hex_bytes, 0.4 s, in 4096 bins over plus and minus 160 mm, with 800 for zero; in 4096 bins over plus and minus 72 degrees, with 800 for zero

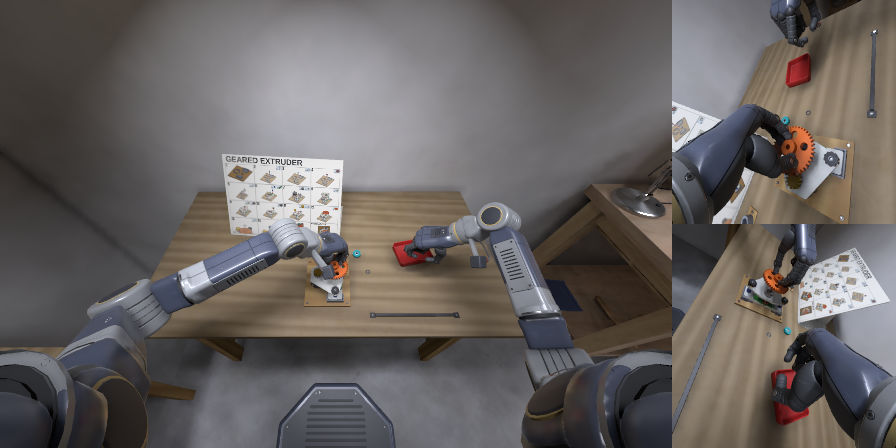R 251 606 369, 0 100 0, -94 0 34, 11, tips 18 29 106, 18 65 108, 6 43 74, -10 40 66, -21 39 59. L -5 610 357, 0 100 0, -76 0 -65, 19, tips 15 -28 124, 23 -63 125, 6 -62 125, -10 -41 57, -22 -41 52. Base. Head 0 50. Camera 734, 0 77 64, 100 0 0

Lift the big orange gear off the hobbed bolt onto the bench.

800800800800800800E2E8008008008008008008008008008008008008008008007728757A5800800800F418008008008008008008008008008047EA7FB7FA7EF7F1800800800800800
